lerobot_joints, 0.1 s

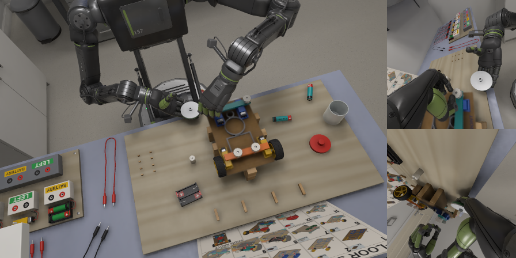R joints 18 21 -33 125 51 -50 169, 436 50 942, 45 80 40, 13 38 -91, 96, tips 15 -26 115, 21 120 115, 4 120 117, -12 121 113, -28 117 92. L joints 86 46 -70 99 98 -71 -10, 490 121 966, -4 -3 -100, -45 89 -1, 1, tips 17 -34 107, 19 -56 108, 6 -44 74, -10 -40 66, -21 -39 59. Torso joints 329. Base. Camera 930 26 1712, -46 2 -89, 26 96 -11
{"right_j1.pos": 18.1, "right_j2.pos": 20.9, "right_j3.pos": -33.2, "right_j4.pos": 125.2, "right_j5.pos": 50.9, "right_j6.pos": -49.9, "right_j7.pos": 169.5, "right_grip.pos": 100, "right_thumb_x.pos": 15.1, "right_thumb_y.pos": -26.3, "right_thumb_z.pos": 114.7, "right_index_x.pos": 21.1, "right_index_y.pos": 120.0, "right_index_z.pos": 115.4, "right_middle_x.pos": 4.0, "right_middle_y.pos": 120.2, "right_middle_z.pos": 116.6, "right_ring_x.pos": -12.4, "right_ring_y.pos": 121.1, "right_ring_z.pos": 112.8, "right_little_x.pos": -28.3, "right_little_y.pos": 117.4, "right_little_z.pos": 91.8, "left_j1.pos": 85.6, "left_j2.pos": 45.8, "left_j3.pos": -70.2, "left_j4.pos": 98.7, "left_j5.pos": 98.5, "left_j6.pos": -70.6, "left_j7.pos": -10.2, "left_grip.pos": 1, "left_thumb_x.pos": 17.3, "left_thumb_y.pos": -33.9, "left_thumb_z.pos": 106.8, "left_index_x.pos": 18.8, "left_index_y.pos": -56.5, "left_index_z.pos": 108.1, "left_middle_x.pos": 6.4, "left_middle_y.pos": -43.5, "left_middle_z.pos": 73.8, "left_ring_x.pos": -10.1, "left_ring_y.pos": -39.9, "left_ring_z.pos": 66.3, "left_little_x.pos": -21.4, "left_little_y.pos": -39.2, "left_little_z.pos": 59.4, "t1.pos": 329.3, "forward.pos": 0.0, "left.pos": 0.0, "turn_left.pos": 0.0}

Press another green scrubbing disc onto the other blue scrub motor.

{"right_j1.pos": 18.1, "right_j2.pos": 20.9, "right_j3.pos": -33.1, "right_j4.pos": 125.4, "right_j5.pos": 50.8, "right_j6.pos": -50.0, "right_j7.pos": 169.6, "right_grip.pos": 100, "right_thumb_x.pos": 15.1, "right_thumb_y.pos": -26.5, "right_thumb_z.pos": 114.6, "right_index_x.pos": 21.0, "right_index_y.pos": 119.9, "right_index_z.pos": 114.8, "right_middle_x.pos": 4.0, "right_middle_y.pos": 120.6, "right_middle_z.pos": 116.5, "right_ring_x.pos": -12.4, "right_ring_y.pos": 121.0, "right_ring_z.pos": 112.8, "right_little_x.pos": -28.3, "right_little_y.pos": 117.4, "right_little_z.pos": 91.8, "left_j1.pos": 83.7, "left_j2.pos": 45.2, "left_j3.pos": -69.6, "left_j4.pos": 92.8, "left_j5.pos": 101.1, "left_j6.pos": -72.4, "left_j7.pos": -23.3, "left_grip.pos": 0, "left_thumb_x.pos": 17.3, "left_thumb_y.pos": -36.4, "left_thumb_z.pos": 106.8, "left_index_x.pos": 18.8, "left_index_y.pos": -51.5, "left_index_z.pos": 108.1, "left_middle_x.pos": 6.4, "left_middle_y.pos": -43.8, "left_middle_z.pos": 73.7, "left_ring_x.pos": -10.2, "left_ring_y.pos": -40.7, "left_ring_z.pos": 66.5, "left_little_x.pos": -21.1, "left_little_y.pos": -39.2, "left_little_z.pos": 59.3, "t1.pos": 329.3, "forward.pos": 0.0, "left.pos": 0.0, "turn_left.pos": 0.0}
